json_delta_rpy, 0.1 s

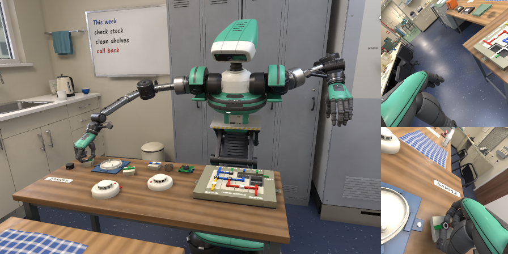R 500 -663 818, 4 -1 -100, 96 -28 4, 6, tips 18 31 106, 18 60 108, 6 44 72, -10 40 64, -21 39 58. L 374 401 1035, 0 1 -100, -100 1 0, 96, tips 15 12 123, 21 -106 124, 4 -106 125, -13 -107 122, -28 -104 102. Base. Camera 1414 120 1287, -93 -26 -28, -26 96 -3

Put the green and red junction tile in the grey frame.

{"right": {"grip": 0.00, "thumb": {"thumb_x": -0.6, "thumb_y": 1.1, "thumb_z": 0.0}, "index": {"index_x": 0.1, "index_y": -2.7, "index_z": -0.1}, "middle": {"middle_x": 0.0, "middle_y": 0.0, "middle_z": -1.3}, "ring": {"ring_x": 0.0, "ring_y": -0.1, "ring_z": -1.7}}}
